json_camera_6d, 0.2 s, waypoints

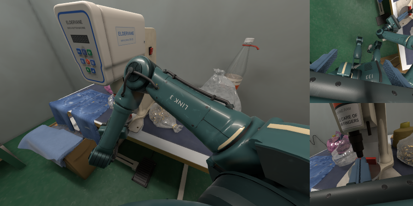R -165 63 520, 7 -56 82, 100 4 -6, 1. L -284 -80 33, 0 82 58, 85 -31 43, 110. Base. Head -32 35. Camera 1190, 0 -82 -57
{"right": {"position": [-0.165, 0.063, 0.520], "rotation": [0.000, -0.825, -0.565, 0.998, 0.038, -0.057], "gripper": 0.001}, "left": {"position": [-0.284, -0.080, 0.033], "rotation": [-0.531, -0.487, 0.693, 0.847, -0.307, 0.434], "gripper": 0.110}, "base": [0.000, 0.000, 0.000], "head": [-0.558, 0.612]}

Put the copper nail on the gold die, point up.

{"right": {"position": [-0.163, 0.061, 0.522], "rotation": [0.000, -0.826, -0.564, 0.998, 0.038, -0.057], "gripper": 0.005}, "left": {"position": [-0.284, -0.080, 0.033], "rotation": [-0.531, -0.487, 0.693, 0.847, -0.307, 0.434], "gripper": 0.110}, "base": [0.000, 0.000, 0.000], "head": [-0.558, 0.612]}
